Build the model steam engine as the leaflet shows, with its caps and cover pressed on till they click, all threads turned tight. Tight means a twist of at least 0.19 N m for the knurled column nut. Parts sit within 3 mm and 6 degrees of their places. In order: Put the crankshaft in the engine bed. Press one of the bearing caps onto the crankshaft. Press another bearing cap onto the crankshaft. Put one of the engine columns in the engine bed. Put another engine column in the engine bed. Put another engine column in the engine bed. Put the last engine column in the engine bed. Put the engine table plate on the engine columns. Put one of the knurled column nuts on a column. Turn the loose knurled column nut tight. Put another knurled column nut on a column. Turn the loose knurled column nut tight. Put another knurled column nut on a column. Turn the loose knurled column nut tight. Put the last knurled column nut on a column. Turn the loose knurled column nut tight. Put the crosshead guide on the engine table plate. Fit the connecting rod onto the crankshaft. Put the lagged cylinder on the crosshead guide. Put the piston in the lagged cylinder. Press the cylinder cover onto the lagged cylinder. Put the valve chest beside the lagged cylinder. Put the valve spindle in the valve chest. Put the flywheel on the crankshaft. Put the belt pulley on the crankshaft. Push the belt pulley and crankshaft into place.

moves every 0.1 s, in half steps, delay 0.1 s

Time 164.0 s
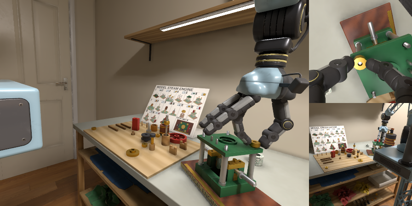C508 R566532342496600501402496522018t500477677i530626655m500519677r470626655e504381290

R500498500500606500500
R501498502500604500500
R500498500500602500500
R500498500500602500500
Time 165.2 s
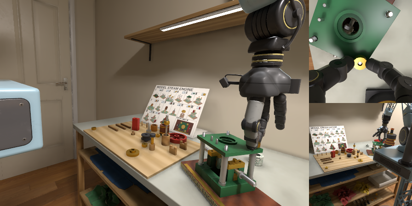C508 R566532342503600503580496560018t500477677i530626655m500519677r470626655e492374318

R500500500500596500500t500500499
R500502500500596500500t500500498
R499502498498596501500
R496502499498596501500t500505497
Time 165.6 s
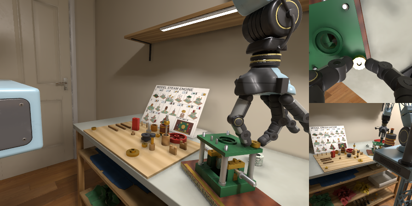C508 R567532342504600500600496492019t500474677i530626655m500517676r470626655e489375329

R494502500498598501500t500509497
R494500502500600500500t500512496
R494500502500600500500
R494500502498600501500
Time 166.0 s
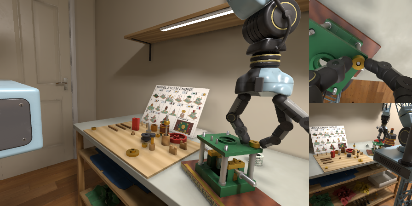C508 R567532341503600497569496427019t500474676i530626655m500516676r470626655e486378340

R497500503498600501500
R497500503500600500500
R497500503501600502500
R499500503501600502500
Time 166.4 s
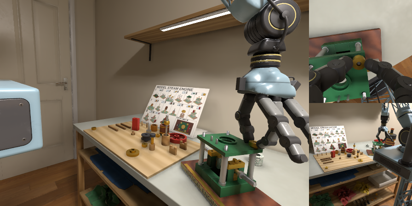C508 R566532341501600496500496400019t500475676i530626655m500517676r470626655e483382352

R499500504498598501500
R499500504498588501500
R501500504500574500500
R501500502500544500500
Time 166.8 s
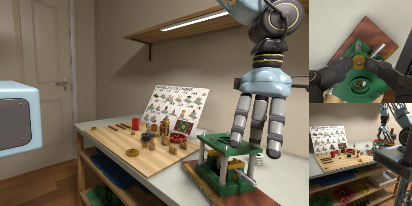C508 R566532341497600496435495425018t500475675i530626655m500517676r470626655e482388362

R501500502500516500500
hold
hold
Rt500501500m500485494
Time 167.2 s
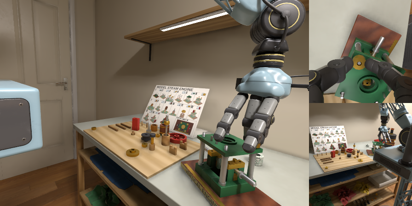C508 R566532341497600497420495440018t500476675i530626655m500517676r470626655e481389365

R501500502500494500500m500495498
R501498502500470500500t500500499m500501500
R501498502502442499500t500500499
R500498500503418501500t500499500
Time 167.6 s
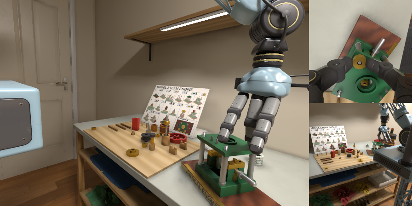C508 R566532341497600496430495429021t500475675i530626655m500519677r470626655e481389364

R500500500501404502500t500498500m500500499
R500500500500400500500t500497500m500501499
R498500501500400500500m500501500
R499500498500400500500t500499500m500501500
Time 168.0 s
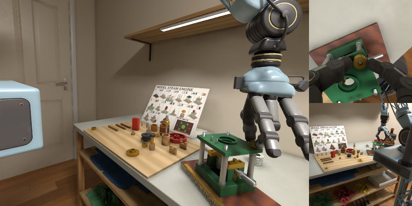C508 R566532341499600495492495400024t500473675i530626655m500521676r470626655e483383354

R500500500502400499500m500503501
R500498500502400499500i500499501m500504501r500499501
R500498500500400500500
R500500500500402500500
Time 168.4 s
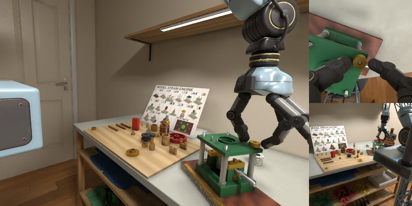C508 R566532341503600496563496422028t500472675i530626656m500524677r470626656e485378343

R500500500500404500500t500499501m500502501
R499498498502404499500
R500498500502404499500
R499500498500408500500
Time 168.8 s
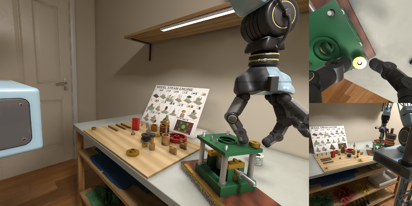C508 R566532342505600499599495484031t500471676i530625656m500526678r470625656e487375332

R500500500500418500500
R500500500501436502500
R500506500498466507500
R502510499497490510500
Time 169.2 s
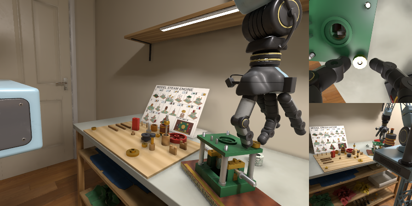C508 R566532341503600501593496538031t500471676i530625656m500526678r470625656e490374323

hold
hold
Rt500501500m500499500
Rt500504500m500496500
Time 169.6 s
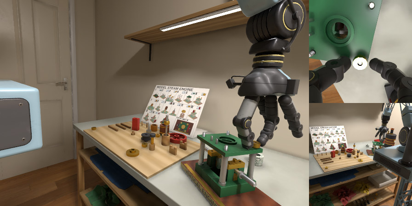C508 R566533342500600500592500539031t500472676i530625656m500526678r470625656e493376324

Rt500505500m500495500
Rt500505500m500495500
Rt500505500m500495500
Rt500505500m500500499
Rt500510496i500497502m500484494r500498502
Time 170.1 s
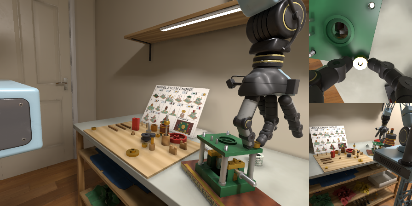C508 R566533342500600500592501539023t500475676i530625656m500522679r470625656e493376323

Rt500524489i500494505m500463481r500494505
Rt500535481i500493506m500448467r500493506
R501502502t500536480i500492506m500447465r500492506
Ri500492506r500492506
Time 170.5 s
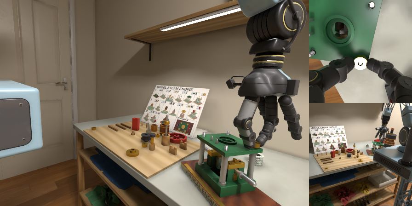C508 R566533341500600500592500539018t500478675i530619662m500519677r470619661e493376323

Ri500492506r500492506
Ri500492505r500492505
Ri500492505r500492505
Rt500535481i500492505r500492505
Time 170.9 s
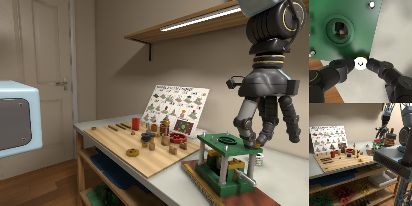C508 R566533341500600500592500539018t500478675i530609669m500519677r470609668e493376324

Ri500492505r500492505
R501500504500518500500i500492504r500492504
R501500504500544500500i500494503r500492504
R501500504500566500500i500495502r500494503
